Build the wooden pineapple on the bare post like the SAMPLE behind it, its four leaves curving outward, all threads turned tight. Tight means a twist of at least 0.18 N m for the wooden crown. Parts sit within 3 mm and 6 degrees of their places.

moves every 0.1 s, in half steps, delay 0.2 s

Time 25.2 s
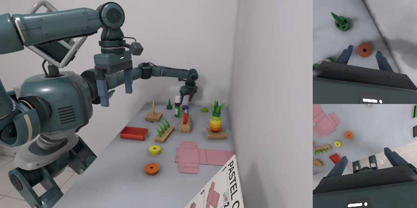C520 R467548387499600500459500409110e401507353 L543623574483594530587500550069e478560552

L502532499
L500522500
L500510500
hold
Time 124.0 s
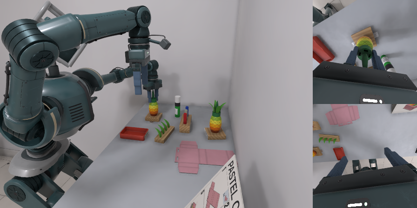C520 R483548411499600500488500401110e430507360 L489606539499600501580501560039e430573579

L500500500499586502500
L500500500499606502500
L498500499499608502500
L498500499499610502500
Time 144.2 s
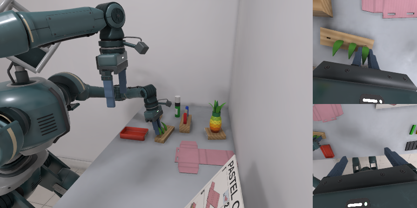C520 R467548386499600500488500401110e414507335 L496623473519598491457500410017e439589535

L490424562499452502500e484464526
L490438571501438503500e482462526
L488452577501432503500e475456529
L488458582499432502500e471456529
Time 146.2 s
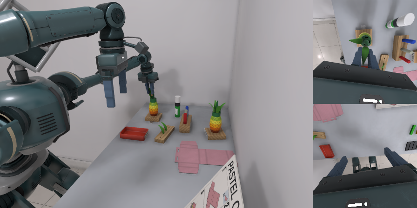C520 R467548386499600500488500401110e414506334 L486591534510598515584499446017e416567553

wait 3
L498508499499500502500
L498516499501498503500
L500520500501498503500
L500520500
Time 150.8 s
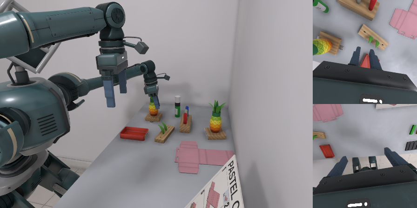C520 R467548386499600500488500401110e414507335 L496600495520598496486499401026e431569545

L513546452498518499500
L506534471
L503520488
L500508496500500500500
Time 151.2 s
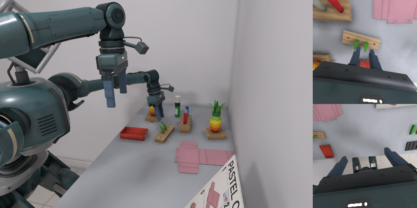C520 R467549386499600500488500401110e414507335 L499610482518598490458499409026e437572540

hold
hold
hold
hold
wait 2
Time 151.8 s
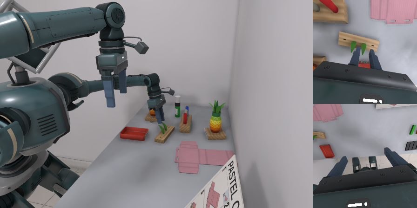C520 R467548386499600500488500401110e414507335 L499613481518598490457498410026e438573540

L502510501
L501520503501500498500
L501538503
L501548503502500497500
L501550503
L502544501
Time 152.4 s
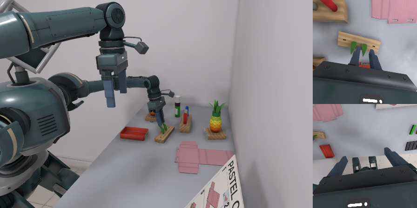C520 R467548386499600500488500401110e414507335 L499617481519598490457499410026e437574540

L500534500
L498524499
L500512500
hold
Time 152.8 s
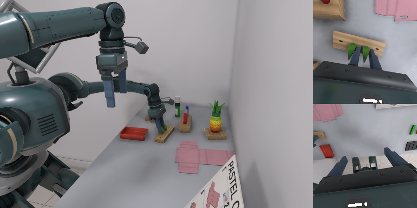C520 R467548386499600500488500401110e414507335 L500626481519598491457500410026e436578541

hold
L500498500500500500473
hold
hold
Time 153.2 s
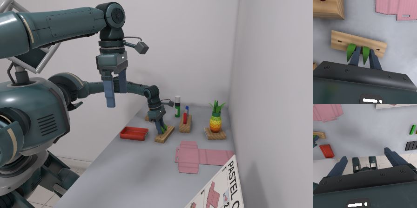C520 R467548386499600500488500401110e414507335 L499628481520598491457500410026e436578541

hold
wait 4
L500490500
L500476500
L501456503
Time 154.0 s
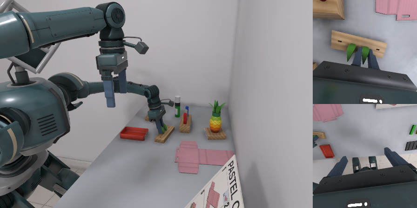C520 R467548386499600500488500401110e414507335 L499628481520598491457500410017e436578541

L499440509500494500500
L498432522499472502500
L499432532499450502500
L500446535499436502500e502474501
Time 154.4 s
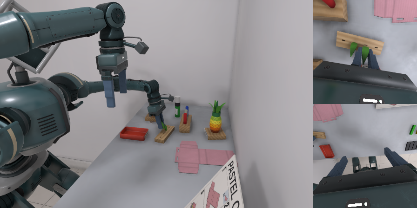C520 R467548386499600500488500401110e414507335 L500619482520598491459500409017e437576541

L500462535501430503500
L500470535499428502500
L498474534500428500500
L497476536500428500500
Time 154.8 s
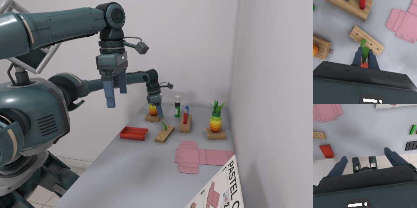C520 R467549386499600500488500401110e414508335 L499608489520598500501500400017e436571541

L497478536499430502500
L496478537499430502500
L496480537499430502500
L496480537498428499500e499486502
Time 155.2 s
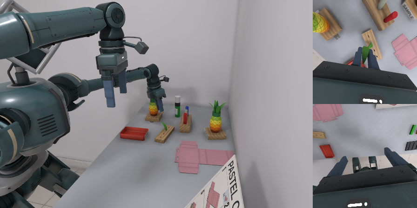C520 R467548386499600500488500401110e414507335 L499602497517598510551500414017e437569541

L496482537498428499500e498480503
Re501498498 L495484539499428502500e496476502
L495486539499430502500e497472501
L496484537498430499500e493470503
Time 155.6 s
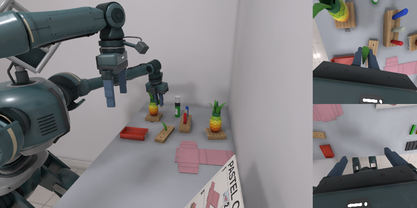C520 R467548386499600500488500401110e414507335 L498598505510598517587500451017e437567541

L494484536498430499500e493474503
L494486536497430501500e493478503
L494486536499430502500e495474501
L496486537500428500500e492476502
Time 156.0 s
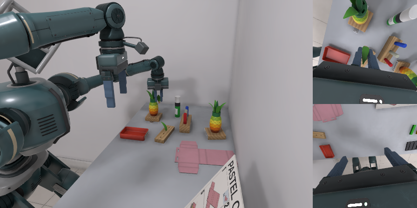C520 R467548386499600500488500401110e414507335 L497595513500598519600500501017e436561542

L497486536500430500500e496478500
L495484539498430499500e491484504
L495484544498432499500e493482503
L495482553500442500500e488482504
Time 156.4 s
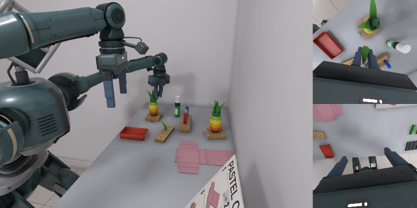C520 R467549386499600500488500401110e414507335 L496591521490598516586500551017e435556542

L497482559500456500500e488484504
L497494547501476498500e489498507
L497508531
L497520517
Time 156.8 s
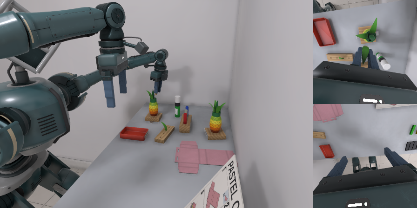C520 R467549386499600500488500401110e414507335 L495588531485598510557500582017e432553543

L496522507
L496516502
hold
hold
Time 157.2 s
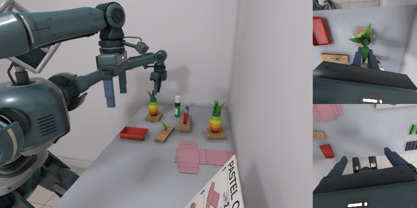C520 R467548386499600500488500401110e414507335 L494591536485598510554499584017e431554544

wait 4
L498508499498498503500
L499516497
L498520499498498503500
L498518499
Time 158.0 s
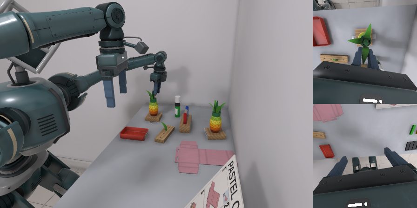C520 R467548386499600500488500401110e414507335 L494592536484598510554500584017e430555545

L497514501497500501500
L497508501
L497504501
L496506502
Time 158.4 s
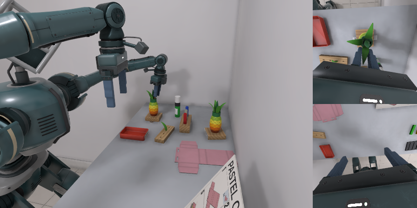C520 R467548386499600500488500401110e414507335 L494596536483598508553502584017e430556545

L496510502
L497514501
L500516500
L501516498
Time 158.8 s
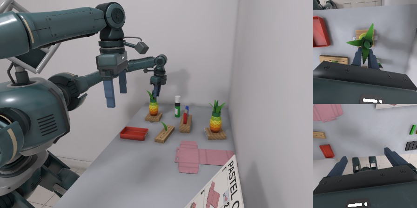C520 R467548386499600500488500401110e414507335 L493597536483598508554502584018e430557545

L500518500
hold
hold
hold
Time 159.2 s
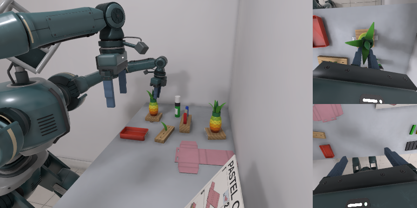C520 R467549386499600500488500401110e414507335 L494599536483598508554502584018e430557545

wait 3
L497506501500500500510
L497506501500500500509
hold
hold
L501492498
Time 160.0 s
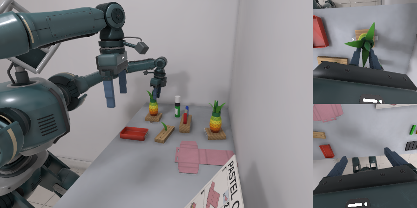C520 R467549386499600500488500401110e414507335 L493600536483598508554502584027e429557546

L504482498
L507466497
L508450495
L506444490
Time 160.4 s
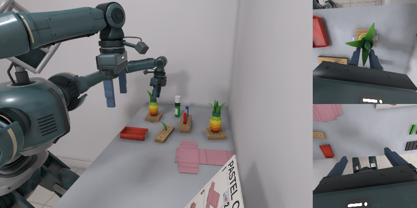C520 R467548386499600500488500401110e414507335 L494598536483598508554502584027e430557545

L505448480e514468485
L505464468500514500500e508462486
L508486456502536501500e508470486
L509506454502556501500e508488491
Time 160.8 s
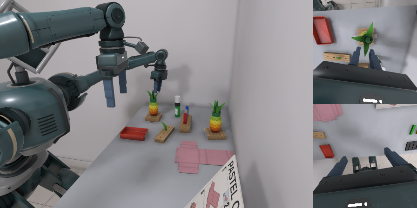C520 R467548386499600500488500401110e414507335 L495587533483598508554502584027e432553543

L510514461500568500500e505498496
L507514469501572498500e499502502
L507514474501570498500e498506503
L508514475501570498500e495504504
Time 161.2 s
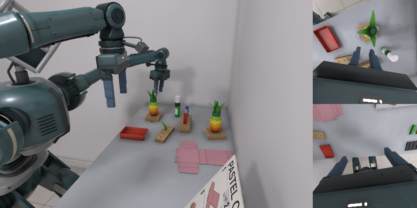C520 R467548386499600500488500401110e414507335 L497587524487598514580502559027e434549541

L508516475501572498500
L507514474501572498500
L507516474501572498500
L507516474501572498500
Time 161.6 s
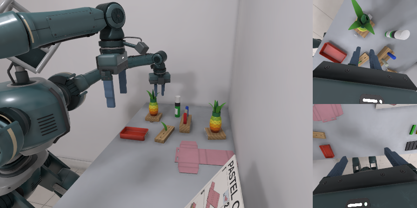C520 R467549386499600500488500401110e414507335 L498590519497598519599501511027e433550542

L508518472500572500500
L508516472500570500500e495504504
L508516472501570498500e491502506
L507516474501572498500
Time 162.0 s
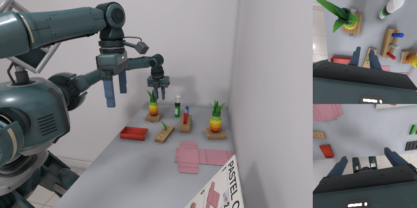C520 R467548386499600500488500401110e414507335 L500593513508598518591500459027e432552543

L506518471501572498500
L506518471500572500500
L506518471500572500500
L506518471498572499500
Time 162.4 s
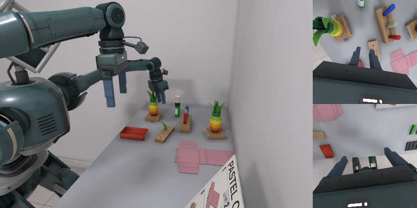C520 R467548386499600500488500401110e414507335 L501597507517598511558500418027e431553544

L503520472499572497500e495506504
L502520471501572498500e499504502
L504522467500572500500e503506499
L505530461500566500500e514510492
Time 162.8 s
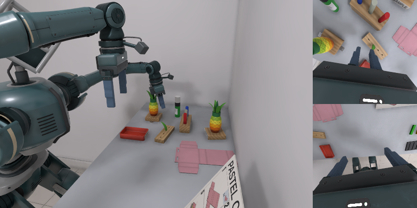C520 R467548386499600500488500401110e414507335 L502601501520598500509499400027e430555545

L505540456500550500500e519508488
L503542460500532500500
L504536474500514500500
L503524488
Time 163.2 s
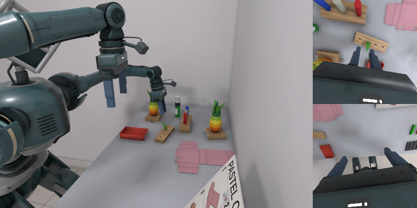C520 R467548386499600500488500401110e414507335 L503608493518598491463498407027e433557543

L500510496
hold
hold
hold
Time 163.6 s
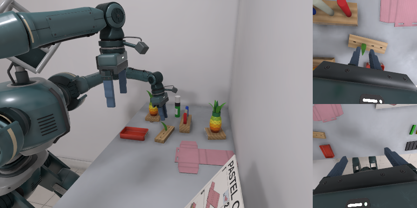C520 R467548386499600500488500401110e414507335 L504613489518598490458498409027e435558542

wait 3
L502508501
L501520503501500498500
L501538503
L501548503502500497500
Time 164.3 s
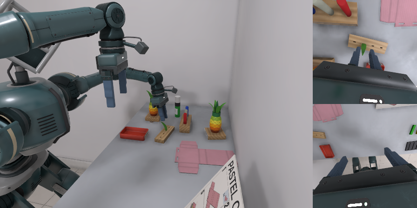C520 R467548386499600500488500401110e414507335 L504614489518598490458498409027e435558542

L501550503
L501544503
L500534500
L500524500
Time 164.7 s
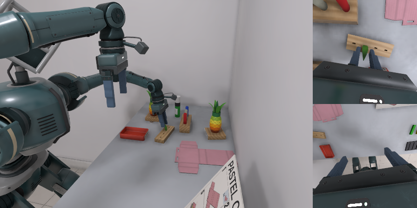C520 R467548386499600500488500401110e414507335 L504624490519598491458500409027e435561542

L500510500
hold
L500500500
L500500500500500500473
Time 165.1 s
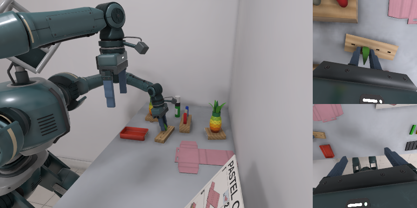C520 R467548386499600500488500401110e414507335 L504628490519598491458500409027e435563542

hold
hold
hold
hold
hold
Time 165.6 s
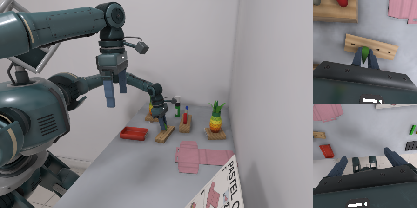C520 R467548386499600500488500401110e414507335 L504628490519598491458500409017e435563542

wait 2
L500488500
L500476500
L501458503
L503440507500502500500e493480503
L509420520500514500500e491472504
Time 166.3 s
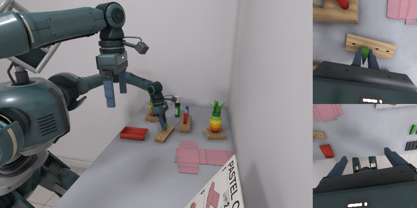C520 R467548386499600500488500401110e414507335 L504625490519598491458500409017e435562542

L517412534500530500500
L522418549502548501500
L526434558503562502500
L530444565502568501500
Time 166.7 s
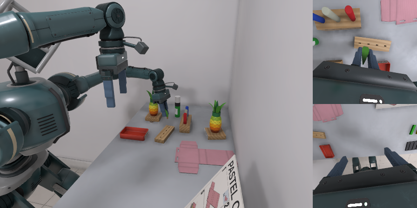C520 R467548386499600500488500401110e414507335 L506608495518598488444500417017e433558543

L531454568503570499500
L522458572503570499500
L512458576504570500500
L499456579505570499500e511478486
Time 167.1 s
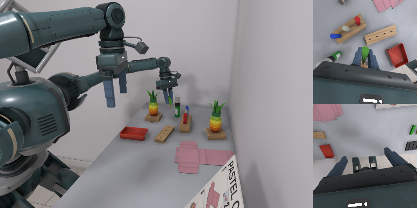C520 R467548386499600500488500401110e414507335 L512596509509598481412499453017e435556541

L484456577504572498500
L466456571503570499500
L451460569504570500500
L439466568503568499500
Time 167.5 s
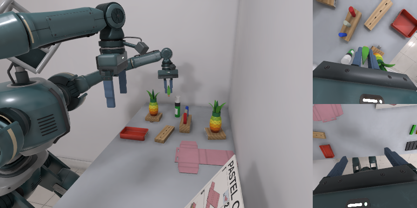C520 R467548386499600500488500401110e414507335 L511586525500598480400500503017e438552538

L433472567503564499500
L439498561503544499500
L449524549502526501500
L468542530
